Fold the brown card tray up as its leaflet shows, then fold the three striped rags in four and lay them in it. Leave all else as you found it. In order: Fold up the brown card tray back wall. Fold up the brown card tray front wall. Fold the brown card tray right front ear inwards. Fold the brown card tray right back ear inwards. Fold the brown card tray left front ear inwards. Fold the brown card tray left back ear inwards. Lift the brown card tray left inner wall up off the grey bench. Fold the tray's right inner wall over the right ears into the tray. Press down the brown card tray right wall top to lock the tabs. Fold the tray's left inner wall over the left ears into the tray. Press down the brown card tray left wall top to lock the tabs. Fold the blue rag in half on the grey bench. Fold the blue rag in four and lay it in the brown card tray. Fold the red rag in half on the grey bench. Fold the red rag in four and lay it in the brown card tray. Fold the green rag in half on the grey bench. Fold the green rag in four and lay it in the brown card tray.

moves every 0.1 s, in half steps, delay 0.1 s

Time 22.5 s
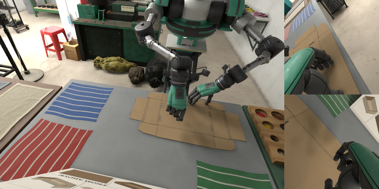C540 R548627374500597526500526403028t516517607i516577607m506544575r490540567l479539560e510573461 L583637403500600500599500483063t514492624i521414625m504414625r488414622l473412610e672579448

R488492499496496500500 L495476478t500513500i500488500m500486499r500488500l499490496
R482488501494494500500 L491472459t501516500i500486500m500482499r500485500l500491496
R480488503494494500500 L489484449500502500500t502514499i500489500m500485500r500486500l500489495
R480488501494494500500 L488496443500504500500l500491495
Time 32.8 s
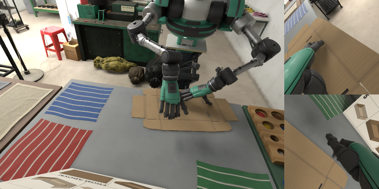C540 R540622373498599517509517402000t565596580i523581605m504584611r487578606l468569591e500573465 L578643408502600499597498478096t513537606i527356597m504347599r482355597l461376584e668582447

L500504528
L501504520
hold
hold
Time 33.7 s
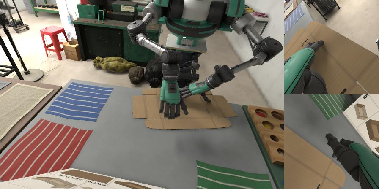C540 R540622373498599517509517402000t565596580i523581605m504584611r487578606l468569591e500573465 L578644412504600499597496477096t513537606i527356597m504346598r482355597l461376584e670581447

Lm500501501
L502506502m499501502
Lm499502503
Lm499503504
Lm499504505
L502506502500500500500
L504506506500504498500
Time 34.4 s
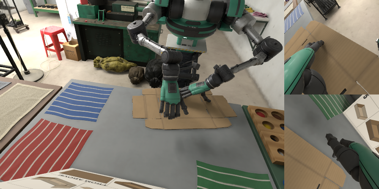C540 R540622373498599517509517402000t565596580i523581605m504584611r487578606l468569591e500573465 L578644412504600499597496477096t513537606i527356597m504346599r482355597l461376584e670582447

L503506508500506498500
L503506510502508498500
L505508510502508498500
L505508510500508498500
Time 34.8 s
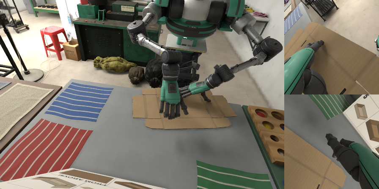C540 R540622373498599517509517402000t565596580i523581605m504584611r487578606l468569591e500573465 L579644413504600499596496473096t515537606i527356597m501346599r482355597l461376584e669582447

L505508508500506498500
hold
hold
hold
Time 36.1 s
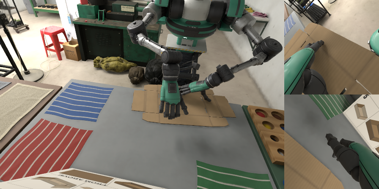C540 R540622373498599517509517402000t565596580i523581605m504584611r487578606l468569591e500573465 L580643416504600498592496462096t515537606i527356597m501346599r482355597l461376584e670582448

L505506508500510500500
L505506508500510498500
L505506508502510498500
L505506508502510498500
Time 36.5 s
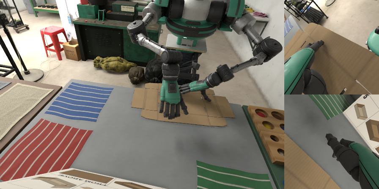C540 R540622373498599517509517402000t565596580i523581605m504584611r487578606l468569591e500573465 L580643417503600498590496457096t515537606i527356597m501346600r482355597l461376584e670582448

L505506508500508500500
L505506508500508498500
L505506508500508498500
hold
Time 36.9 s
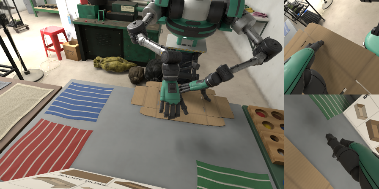C540 R540622373498599517509517402000t565596580i523581605m504584611r487578606l468569591e500573465 L581643419503600498587496451096t515537606i527356597m501347600r482355597l461376584e669582448

hold
hold
R500512506500500504500 L502506502498502500500
R499526514499500510500 L502506502494502502500
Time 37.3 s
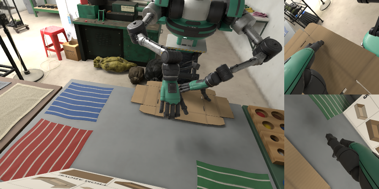C540 R540622373498599517509517402000t565596580i523581605m504584611r487578606l468569591e500573465 L581643419504600498587496450096t515537606i527356597m501347600r482355597l461376584e669582448

R497534518499498514500 L502508502492502501500
R497530516499498514500 L502508502492500501500
R497532516499500512500 L502508502492500501500
R499532516499500512500 L502508502492502501500
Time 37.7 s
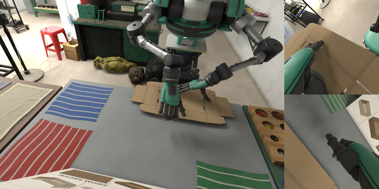C540 R539629377489598516508517402000t565596580i523581605m504584611r487578606l468569591e499575466 L581644419502600492587494450096t516537606i527356597m502347600r482355597l461376584e671582448

R499526512 L504508502492502499500
R500518506 L504508502492500499500
R500516502 L502506502492500501500
R500516502 L502506502490502501500
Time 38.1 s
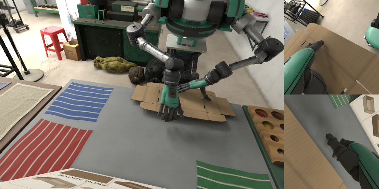C540 R539634379485598516507517402000t565596580i523581605m504584611r487578606l468569591e499577467 L581644419501599485587491451096t516537606i527356597m502347600r482355597l461376584e673582449

R502516502 L502508502492502501500
R500514502 L502508502492500501500
L502506500
R500504500 L502506500
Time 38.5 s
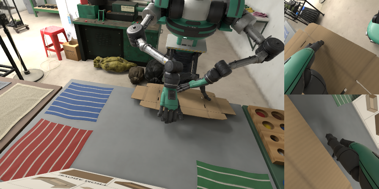C540 R539637379485598516507517402000t565596580i523581605m504584611r487578606l468569591e499579468 L581644419500598479587489451096t515537606i527356597m502347600r482355597l461376584e675582450

hold
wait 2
Rt508497493
Rt506498492
Rt517492492
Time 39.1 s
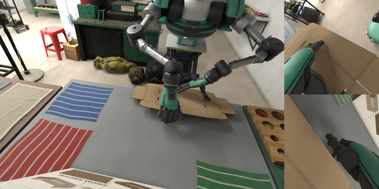C540 R539637379485598516507517402000t568595576i523581605m504584611r487578606l468569591e499579468 L581644419500598479587490451096t515537606i527356597m502347600r482355597l461376584e675582450

Rt533476490
Rt532475491
Rt528471489
Rt521469486
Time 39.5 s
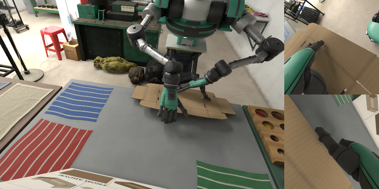C540 R539637379485598516507517402000t600574566i523581605m504584611r487578606l468569591e499579468 L581644419500598479587490451096t515537606i527356597m502347600r482355597l461376584e675582450

Rt516469486
Rt512469486
Rt508468486
Rt504467484
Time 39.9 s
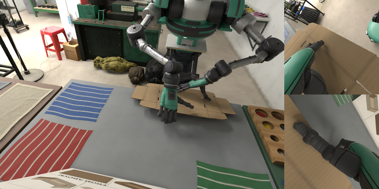C540 R539637379485598516507517402030t620537550i523581605m504584611r487578606l468569591e499579468 L581644419500598479587490451096t515537606i527356597m502347600r482355597l461376584e675582450

Rt501468484
hold
R500500502500502494500
R500502504501502484500
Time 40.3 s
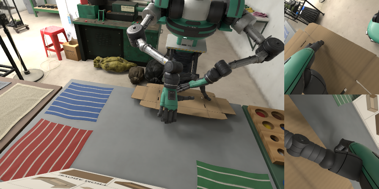C540 R539637379485598516507517402065t622503533i523581605m504584611r487578606l468569591e499579468 L581644419500598479587490451096t515537606i527356597m502347600r482355597l461376584e675582450

R497504508504504476500
R495504510504504472500e477506517
R497504508502504472500
R497504508502506472500
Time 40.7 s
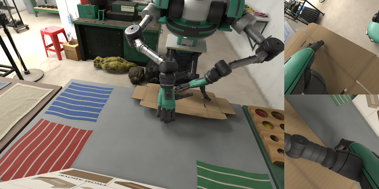C540 R539637381499598518507518402066t622501532i523581605m504584611r487578606l468569591e496580470 L581644419500598479587490451096t515537606i527356597m502347600r482355597l461376584e675582450

R501506514501504478500
R503502518501502488500
R504502524
R504500526
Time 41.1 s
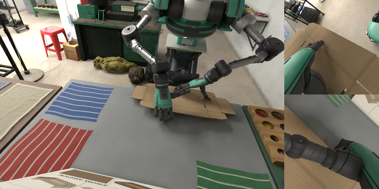C540 R540638384514597518507517402066t622501532i523581605m504584611r487578606l468569591e491583475 L581644419500598479587490451096t515537606i527356597m502347600r482355597l461376584e675582450

R504502526
R504500526
R505500520
hold
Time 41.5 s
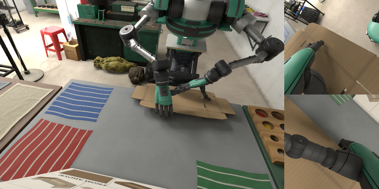C540 R541638389514597518507517402066t622501532i523581605m504584611r487578606l468569591e487583478 L581644419500598479587490451096t515537606i527356597m502347600r482355597l461376584e675582450

hold
hold
hold
Rt498495508
Rt496491515
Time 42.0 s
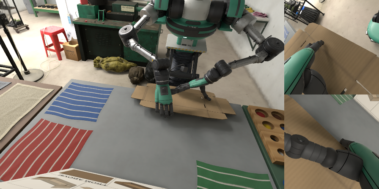C540 R541638390514597518507517402066t622501532i523581605m504584611r487578606l468569591e487584478 L581644419500598479587489451096t515537606i527356597m502347600r482355597l461376584e675582450

Rt495491516
Rt494491516
Rt493491514
Rt493493513
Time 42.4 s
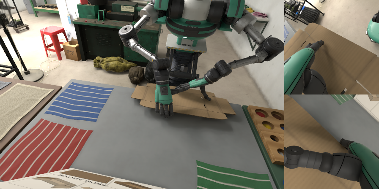C540 R541638390514597518507517402076t616492553i523581605m504584611r487578606l468569591e487584478 L581644419500598479587489451096t515537606i527356597m502347600r482355597l461376584e675582450

Rt492492513
Rt491493512
Rt493494510
Rt492493508
